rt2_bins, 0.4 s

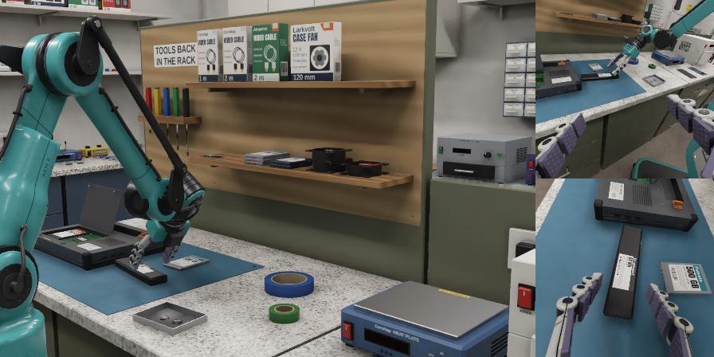R 579 -306 54, 54 41 -74, 61 -79 0, 70. L 441 111 200, 16 -93 -33, -89 -28 36, 116. Camera -830 -598 471, 99 1 -16, 1 -100 -1

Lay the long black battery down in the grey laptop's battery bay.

0 130 129 114 128 128 128 102 128 128 128 128 128 128 0
